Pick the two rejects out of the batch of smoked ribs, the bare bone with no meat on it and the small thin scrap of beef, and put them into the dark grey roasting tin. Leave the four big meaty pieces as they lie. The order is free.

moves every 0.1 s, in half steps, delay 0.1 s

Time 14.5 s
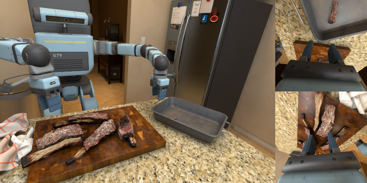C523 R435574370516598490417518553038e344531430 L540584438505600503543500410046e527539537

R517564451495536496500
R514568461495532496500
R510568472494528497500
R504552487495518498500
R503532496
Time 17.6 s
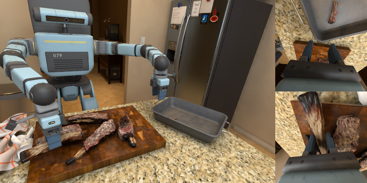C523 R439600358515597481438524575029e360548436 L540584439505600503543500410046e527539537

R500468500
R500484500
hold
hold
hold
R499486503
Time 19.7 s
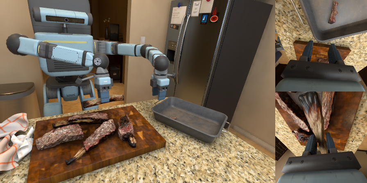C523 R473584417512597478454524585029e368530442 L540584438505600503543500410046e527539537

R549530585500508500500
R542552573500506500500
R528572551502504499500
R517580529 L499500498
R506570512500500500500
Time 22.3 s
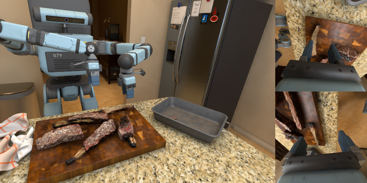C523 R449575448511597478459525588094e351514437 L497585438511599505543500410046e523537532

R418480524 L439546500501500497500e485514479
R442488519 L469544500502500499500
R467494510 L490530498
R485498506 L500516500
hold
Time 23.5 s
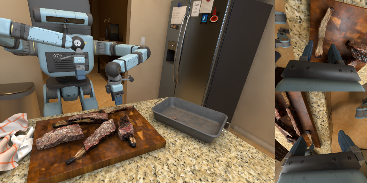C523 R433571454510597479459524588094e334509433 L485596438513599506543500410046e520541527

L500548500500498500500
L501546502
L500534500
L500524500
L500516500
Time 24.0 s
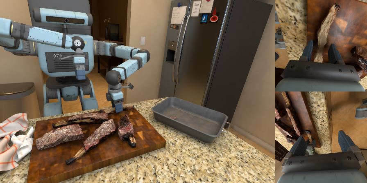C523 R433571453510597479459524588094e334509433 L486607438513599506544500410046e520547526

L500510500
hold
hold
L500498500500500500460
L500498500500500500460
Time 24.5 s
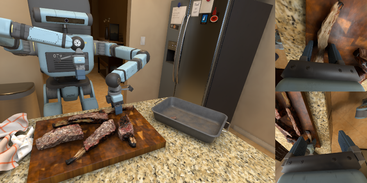C523 R433571453510597479459524588094e334509433 L485609438512599506544500410046e519548526

L500500500500500500460
L500500500500500500464
hold
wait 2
L500492500
L500484500
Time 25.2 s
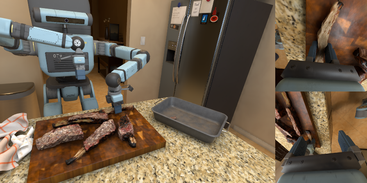C523 R433571453510597479459524588094e334509433 L485609438512599506544500410027e519548526

L500468500e503478501
L500456500
L500448500
L500450500
L500462500
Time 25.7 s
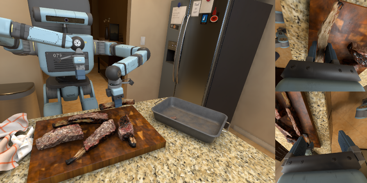C523 R433571453510597479459524588094e334508433 L486599438512599506544500410027e520543526

L498478501
L500488500
hold
hold
hold
L500488500
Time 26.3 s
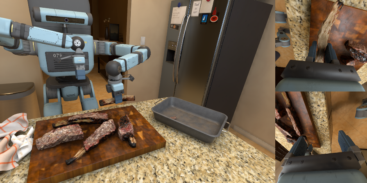C523 R433571453510597479459524588094e334508433 L486594438512599506544500410027e520541527

L504476500
L524460503500504500500
L548454507500508500500e515472524
L574464509500514500500
L593478510500520500500
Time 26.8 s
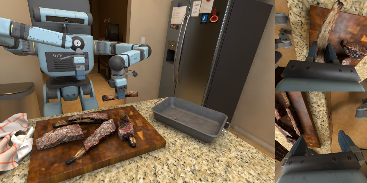C523 R433571453510597479459524588094e334508433 L491587439513599506541500409027e522537529

L602490510500524500500
L603496512500526500500e523498535
L603498512500526500500e520496535
L603498512499524498500e517502529
L602500510499524498500e515506528
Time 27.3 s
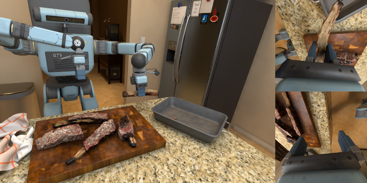C523 R433571453510597479459524588094e334508433 L519584442513599503519501402027e528536539

L602500510500524500500e511504521
L603498512500524500500e509504518
L603498512499524498500e506500512
L600498511499524498500
L600498511499526498500
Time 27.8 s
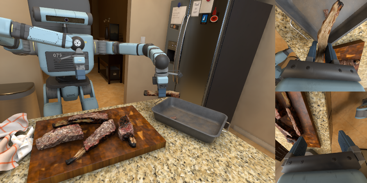C523 R433571454510597479459524588094e334508433 L548584445513599500496500400027e531537545

L602500510499526498500
L602506510500524500500
L597522509500524500500
L585542508499524498500
L564566507499520498500e484532470
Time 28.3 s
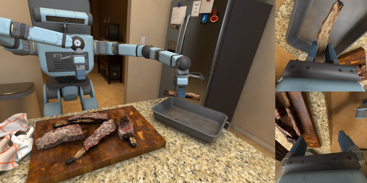C523 R433571454510597478459524588094e334508433 L576586448512599496472500404027e529541541

L543586505499516498500e485538472
L521592501e488546477
L505588497e487544484
L498570496
L497546499
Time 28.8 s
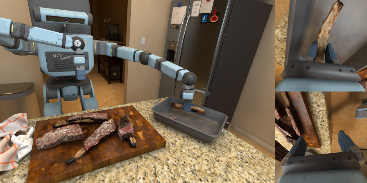C523 R433571454510597479458524588094e334508433 L587608449512599494461500408027e525552534

L498530501
L500520500500502500519
L500510500
hold
L497500499
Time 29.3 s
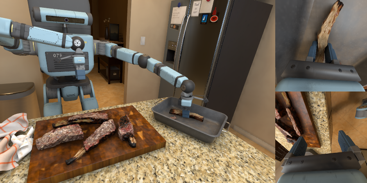C523 R433571453510597479459524588094e334508433 L587617449512599494460500408033e524557533

hold
hold
hold
L501488502
L501472502
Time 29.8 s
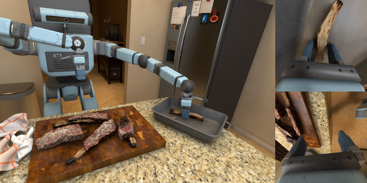C523 R433571453510597479459524588094e334508433 L587617449513599494460500408046e524557533

L500448500
L499426498500500500540
L497408504500498500540e515450519
L491400509500500500540e518446531
L481398516500500500540e524446546
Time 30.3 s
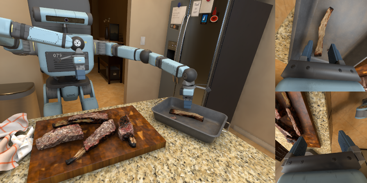C523 R433571453510597479459524588094e334508433 L586598450513599494460500408058e527548536

L474402524500500500525e528452553
L470416529e525456552
L470432529e520464548
L478452523e514480536
L487472514
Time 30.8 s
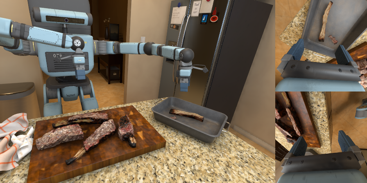C523 R433571453510597479459524588094e334508433 L580576456513599494460500408094e533535550

L494490505
hold
hold
hold
hold
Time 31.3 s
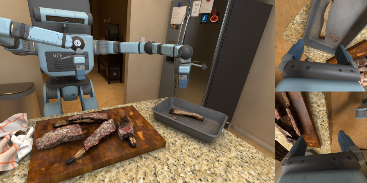C523 R433571454510597479459524588094e334508433 L578572458513599494460500408094e534534553

hold
hold
hold
hold
hold
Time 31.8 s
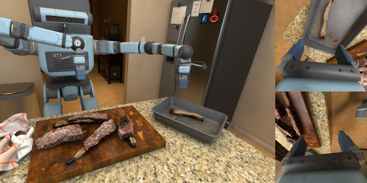C523 R433571454510597479459524588094e334508433 L578572458513599494460500408094e534534553

done
